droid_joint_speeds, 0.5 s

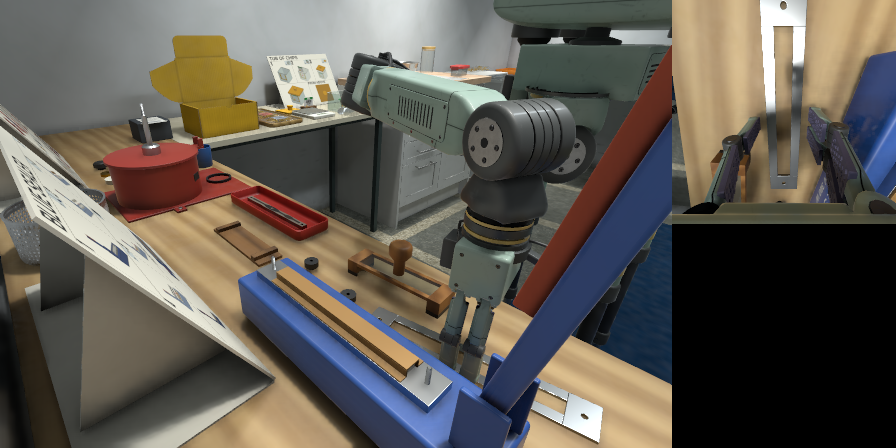R joints 44 107 -84 114 -72 88 -32, 646 118 833, 0 0 -100, 97 23 0, 60. Torso joints 554. Base. Camera 979 268 1161, -57 -69 -46, -77 64 0

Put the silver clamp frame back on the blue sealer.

[-0.01, -0.04, -0.06, 0.03, -0.06, -0.05, 0.02, 0.50, 0.000, 0.000, 0.000, 0.000]
